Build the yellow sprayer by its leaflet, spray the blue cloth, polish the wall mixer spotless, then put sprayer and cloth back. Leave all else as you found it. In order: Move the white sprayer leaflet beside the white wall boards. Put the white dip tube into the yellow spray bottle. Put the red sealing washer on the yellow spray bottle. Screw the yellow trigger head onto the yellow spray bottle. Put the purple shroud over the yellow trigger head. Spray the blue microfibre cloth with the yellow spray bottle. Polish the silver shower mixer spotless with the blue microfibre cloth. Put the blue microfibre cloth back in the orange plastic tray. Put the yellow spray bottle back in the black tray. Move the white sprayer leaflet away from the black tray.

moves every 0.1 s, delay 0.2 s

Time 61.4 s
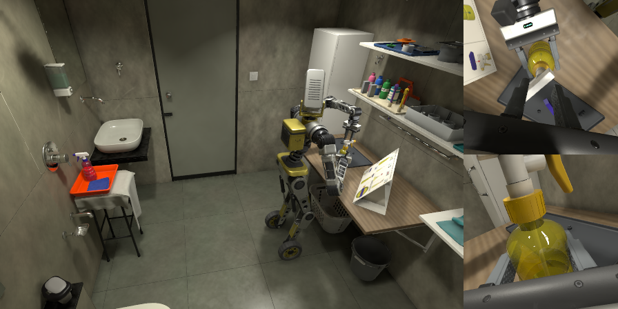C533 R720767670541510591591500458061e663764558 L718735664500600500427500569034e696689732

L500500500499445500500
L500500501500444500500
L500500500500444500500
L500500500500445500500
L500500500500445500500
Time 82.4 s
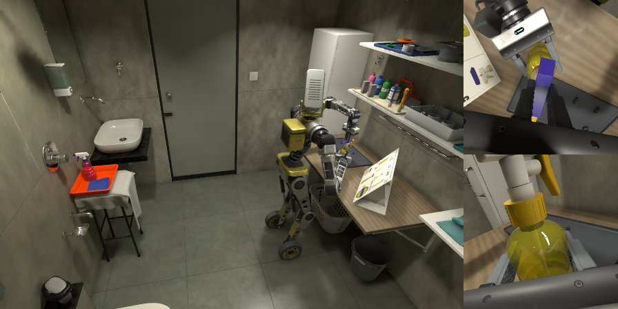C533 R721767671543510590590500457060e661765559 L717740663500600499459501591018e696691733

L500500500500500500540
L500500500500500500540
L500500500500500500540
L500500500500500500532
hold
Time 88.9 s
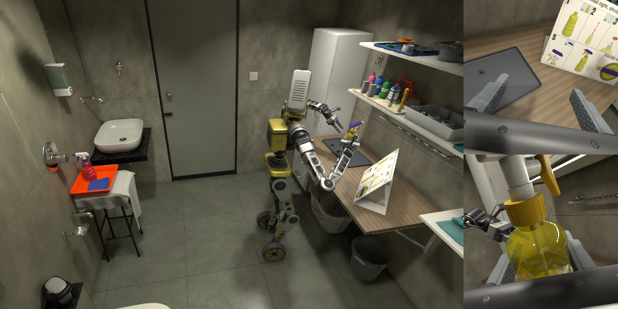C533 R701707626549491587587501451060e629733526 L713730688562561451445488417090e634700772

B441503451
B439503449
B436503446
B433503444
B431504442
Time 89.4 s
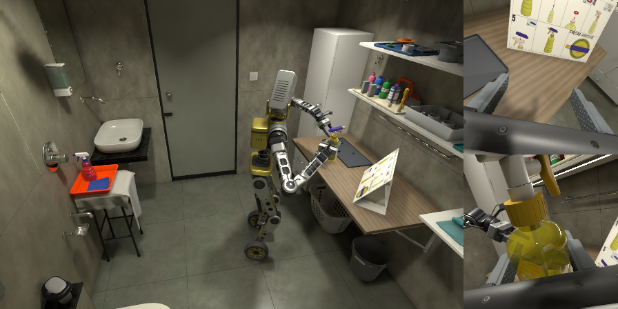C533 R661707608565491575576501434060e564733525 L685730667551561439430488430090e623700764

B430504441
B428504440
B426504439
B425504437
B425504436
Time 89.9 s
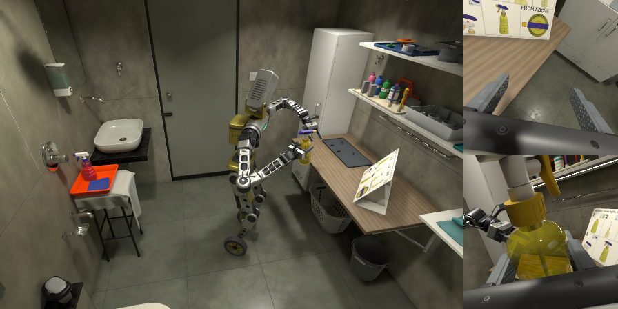C533 R614707598580491559559501420060e500733538 L649730650536561430416488447090e610700758

B424505436
L500500500 B424505436
R500499501 B424504436
B424504437
B424504437
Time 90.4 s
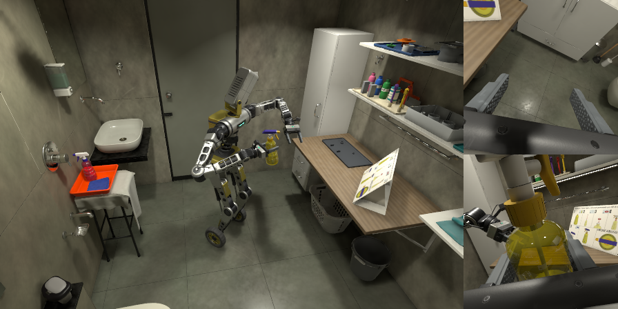C533 R561707599592490538539501408060e436733568 L608730641519561423406488468090e596700755

B426504438
B427504439
B428504440
B430504441
B432504443
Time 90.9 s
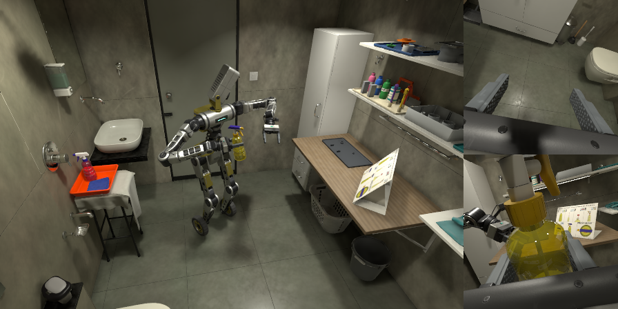C533 R511707612598490516516501401060e383733610 L567730642500561421401488491090e581700756

B434504445
B436503446
B439503449
B442502451
B445502454
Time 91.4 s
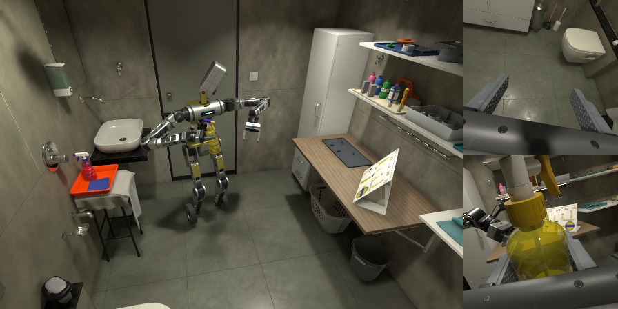C533 R470707633599490495495501400060e345733657 L531730651484561423401488511090e569700760

B449502457
R501499500 B452502460
L501500500 B456502463
B459501466
L501500500 B463501469
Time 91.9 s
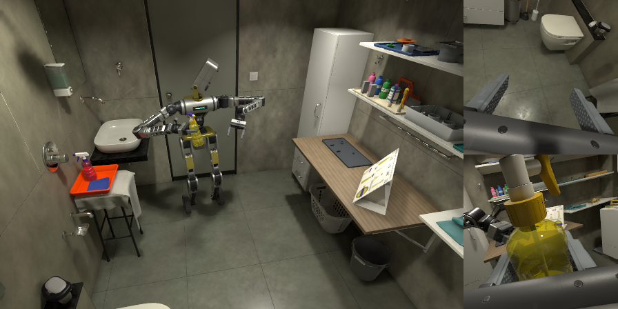C533 R442707656597490479479501402060e323733698 L504730664472561426404488527090e560700764

B468501473
B472501477
B476500480
B481500483
R501500500 L501500501 B485500487
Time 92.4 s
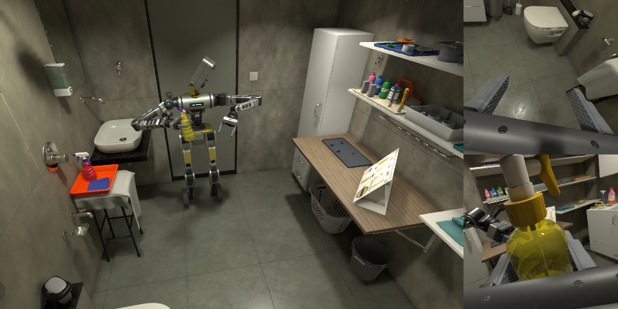C533 R426707672595491469469501405060e313733725 L489730674464561430408488537090e555700768

B490500492
R501499500 B494500496
B499500497
B504500493
B508500486
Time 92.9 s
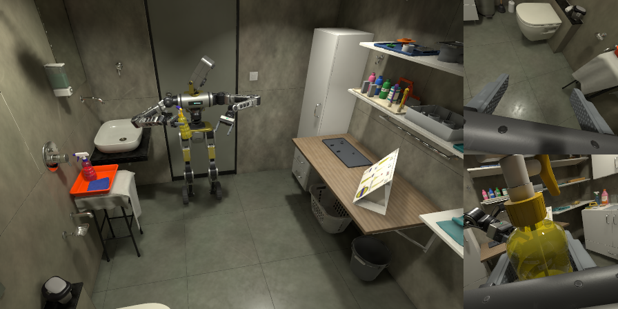C533 R421707678593490466466501406060e310733733 L484730678462561431409488540090e554700769

B512500478
L499500499 B517499469
B521499462
R499500499 B525499455
L499500500 B529499448
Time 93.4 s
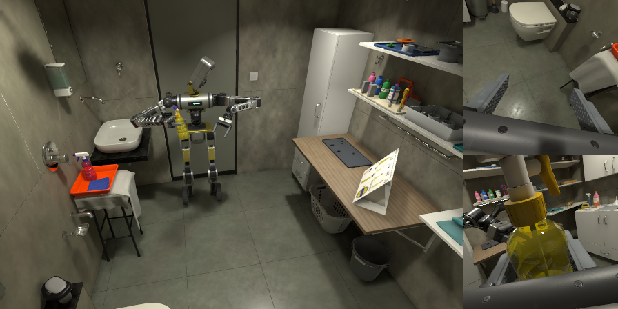C533 R414707673591490459458501409060e307733736 L477730667456561434413488547090e553700749

B533498441
R499500499 B535498436
B538498431
B540497427
B543497423
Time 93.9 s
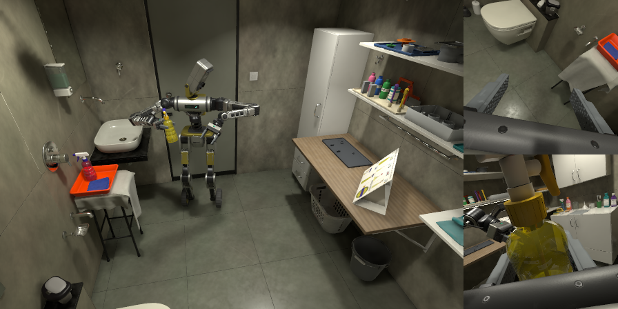C533 R391707660580491440440501420060e301733746 L452730641443561445425488565090e543700704

B544497420
L499500500 B546497418
B546496417
B547496416
B547496415
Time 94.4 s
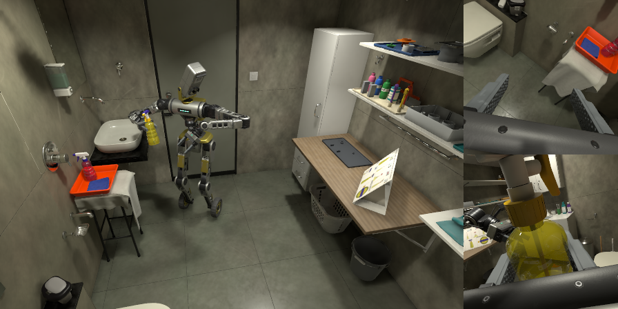C533 R357707652559491420419501441060e295733760 L410730616430561464447488584090e514700648

B546496416
B545497419
R500499501 B543497422
B542497424
B540497428
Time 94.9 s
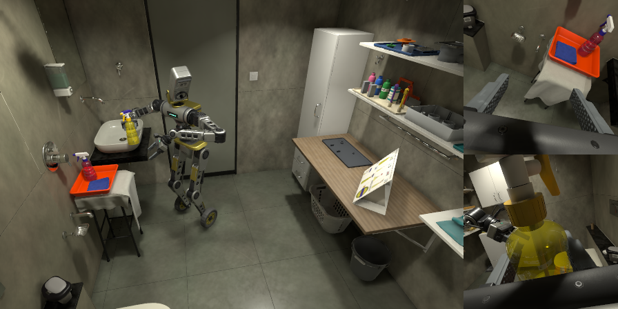C533 R324707653534491407406501466060e294733773 L364730604423561485472488595090e479700610

B537498433
B534498438
B531498444
L501499500 B527499451
B523499458
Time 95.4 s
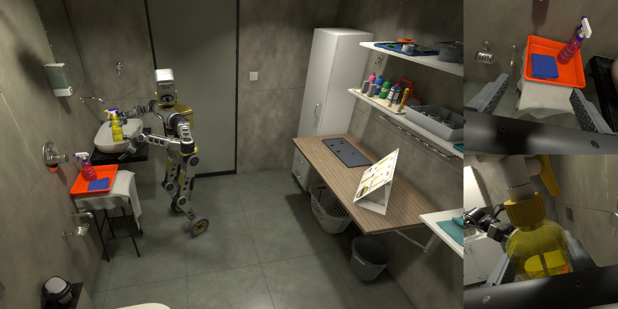C533 R292707664507491401400501493060e298733788 L317730606421561507500488599090e425700577

B519499464
R501499500 B516500472
L501500500 B511500480
R501499499 B506500489
R501499499
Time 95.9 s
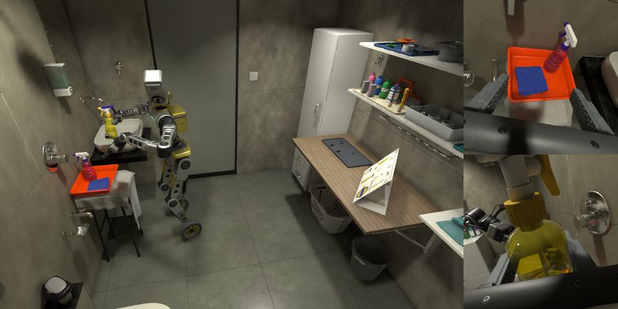C533 R278707672493490401400501507060e300733794 L295730611423562518514488598090e401700569

hold
hold
R500499500
hold
hold
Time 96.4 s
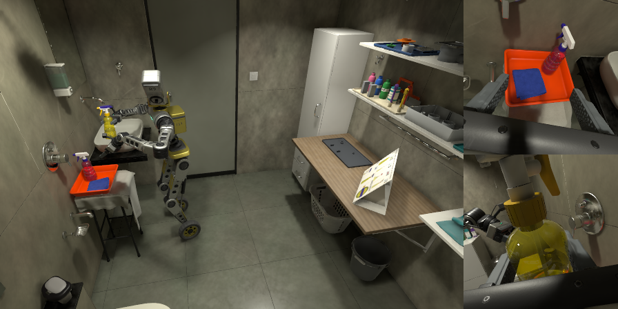C533 R277707673492490401400501508060e300733794 L293730611423561519515488598090e400700569

R502504498501500499500 L500503502502501500500
R504511496503500497500 L500507504504503499500
R507520494506501494500 L500513508508506497500
R510529491509501491500 L500518511511508496500
R512536489511500489500 L500521513513509496500
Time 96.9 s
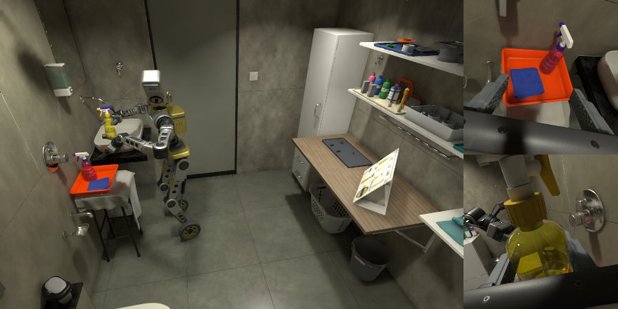C533 R278711672491494401400504508060e299729795 L293732613425561524518484597090e400701569

R513540488512501488500 L500522514514510496500
R514541488513501488500 L500523515515511496500
R514541488513501487500 L501523515515511496500
R514541487513501487500 L501522515515511496500
R515541488513501488500e502522481 L501522515515511495500
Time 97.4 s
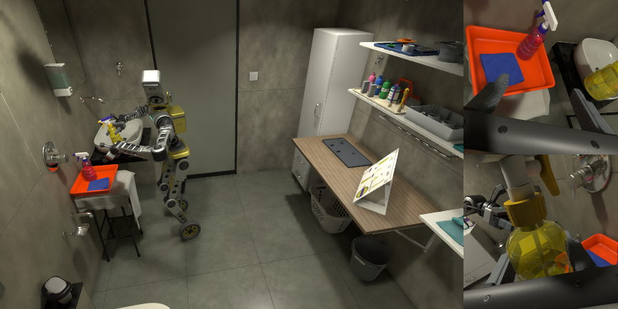C533 R285731665491517402403522513060e300741787 L293744620436557552532459585090e396708569

R515541488512501488500e502519481 L501522515515511495500
R515541489512501487500 L501521514515510496500
R515541489513501487500 L501521514515510496500
R515540489513501488500 L501522514515511496500
R516540489513501488500 L501522514514511496500
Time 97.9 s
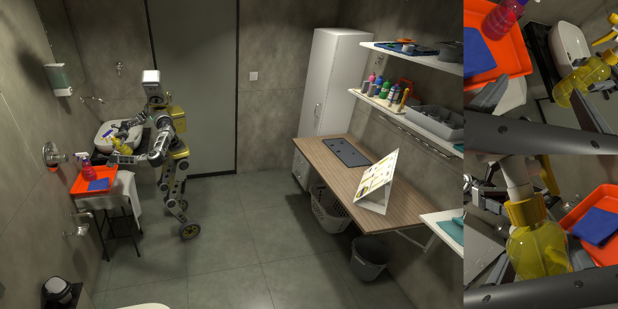C533 R292754659496541409411540522060e302753777 L294756628453544577542434563090e387720571

R516540489513501487500 L500520515513509496500
R514536490512501488500 L498517520511507496500
R512531492510501490500 L495515526508505497500
R509523495508500493500 L493512529504503499500
R507514497505500495500 L492510529
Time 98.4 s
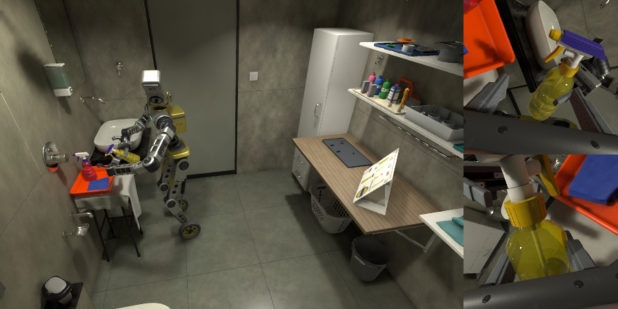C533 R300775653505560420421552534060e304760766 L293766637470526592545419537090e377732577

R503505498 L493507526
R501502500501500499500 L494506521
L496504514e492500503
L497502508
R500499500501500499500 L499500504
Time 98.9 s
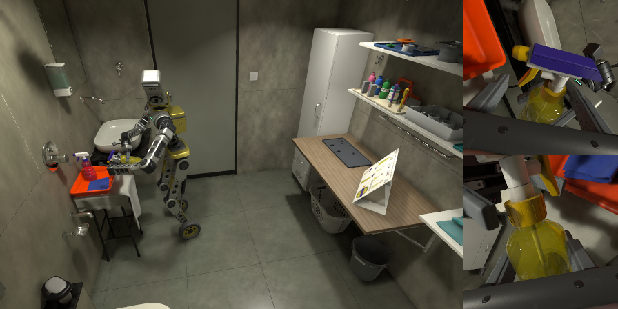C533 R302780652508564424424554537060e305761763 L289771650472524593546418535090e371736581

hold
hold
hold
L500500499500500500460
L500500500500500500460
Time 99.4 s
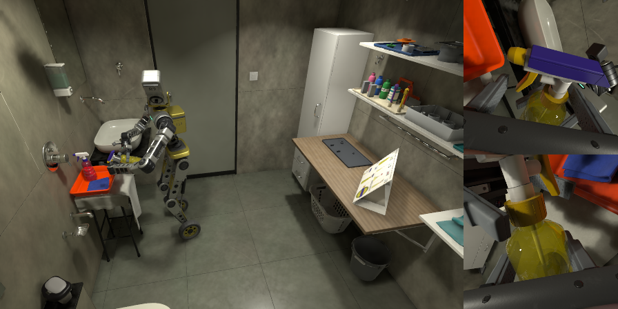C533 R302780651509565424425554537060e304761763 L289771652472524593546418535090e370735581

L500500500500500500462
R502496500
L498503497
hold
hold
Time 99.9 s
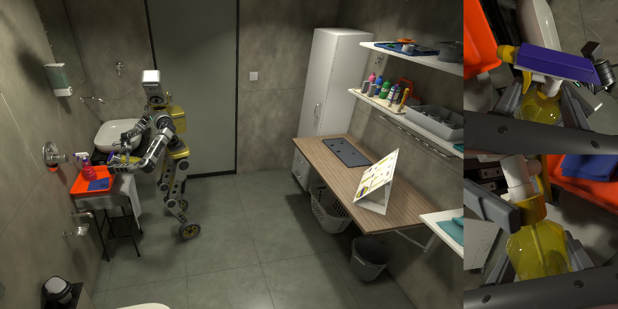C533 R302781652509565425425554538060e304761763 L289770653473523593546418534052e370735581

hold
L500500500500500500500
hold
hold
hold
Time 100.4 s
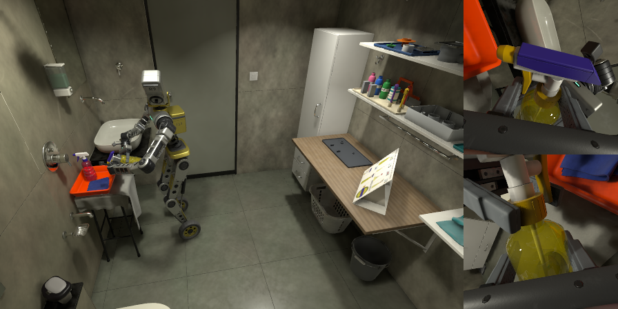C533 R302781652509566425425554539060e304761763 L290770653473523594546418533052e370735581

L500500500
hold
hold
hold
hold
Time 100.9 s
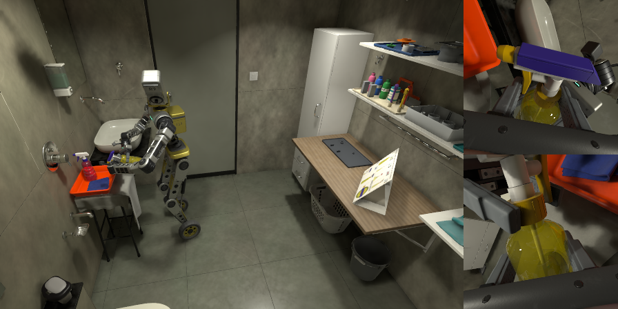C533 R302781652509565425425554538060e304761763 L290769653473523594546418534052e370735581

L500501500500500500522
hold
hold
hold
L500499501
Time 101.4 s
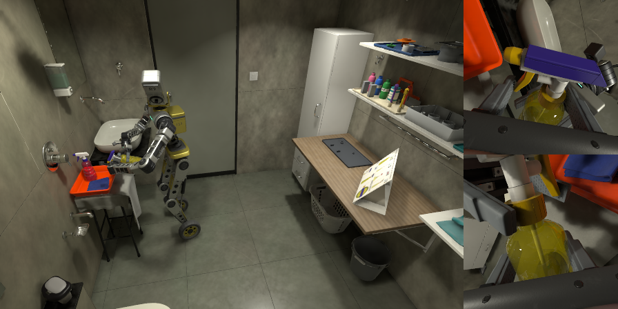C533 R302780652509565424424554537060e305761763 L290770652473523593546418534074e370735581

R500500500
hold
hold
L500499501501500500473
hold
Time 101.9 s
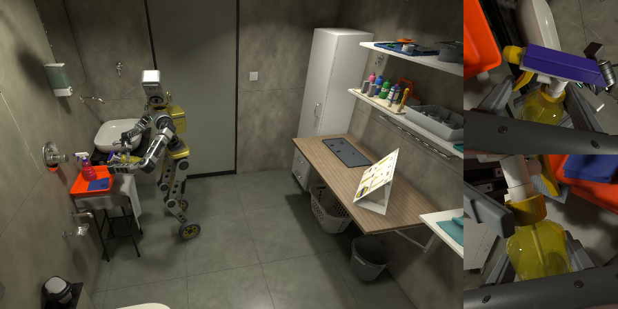C533 R302780652508564424424554537060e305761763 L290770653473523593546418534074e370735581

L500500500500500500500
hold
hold
hold
L499501498499500500524
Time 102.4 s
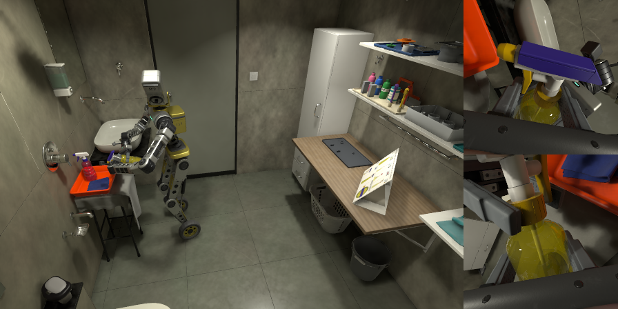C533 R302781652508565424425554538060e305761763 L290769653474522594546417533052e370735581

hold
hold
hold
hold
L499501499
